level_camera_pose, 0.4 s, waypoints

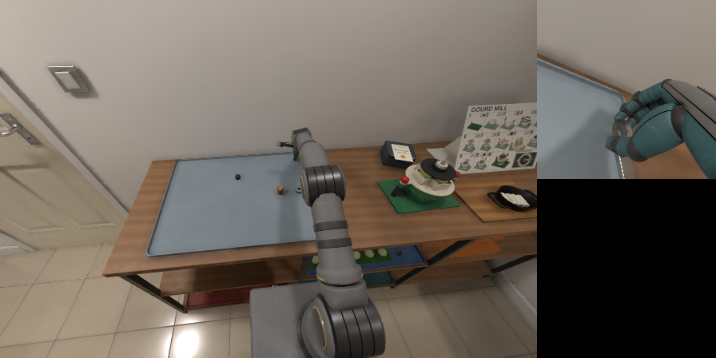R 128 600 698, -9 100 4, 36 0 93, 17, tips 13 25 104, 20 53 105, 4 55 105. Base. Head -6 47. Camera 662, 0 73 68, 100 0 0
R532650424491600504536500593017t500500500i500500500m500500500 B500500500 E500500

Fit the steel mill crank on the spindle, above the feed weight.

R532650424491600503536500593002t502520493i499492498m500488495 B500494500 E499500
